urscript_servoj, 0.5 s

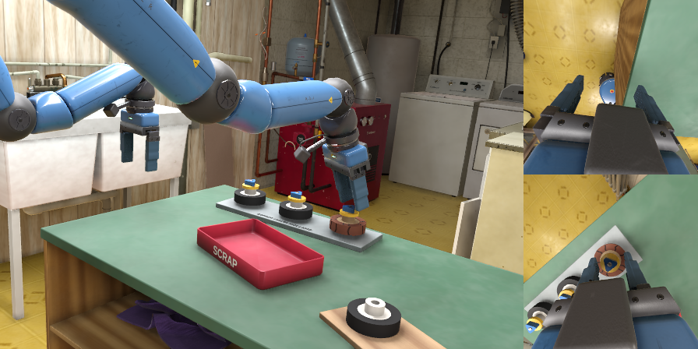R joints 0 46 48 -8 -76 23, 757 -248 87, 31 -13 -94, -38 -93 0, 48. L joints 3 22 92 0 -114 -3, 555 241 87, 0 0 -100, 0 -100 0, 94. Torso joints 713. Base. Camera -130 -800 385, 71 66 -25, 69 -72 8
servoj([0.0052, 0.8080, 0.8308, -0.1310, -1.3212, 0.3939]) # right
rq_move(126) # right
servoj([0.0541, 0.3837, 1.6082, -0.0002, -1.9918, -0.0542]) # left
rq_move(0) # left
set_torso([0.713])
set_base([0.000, 0.000, 0.0000])

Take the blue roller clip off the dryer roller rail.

servoj([0.0039, 0.8122, 0.7922, -0.1330, -1.2854, 0.4000]) # right
rq_move(220) # right
servoj([0.0543, 0.3844, 1.6062, 0.0000, -1.9911, -0.0542]) # left
set_base([0.000, 0.000, -0.0001])
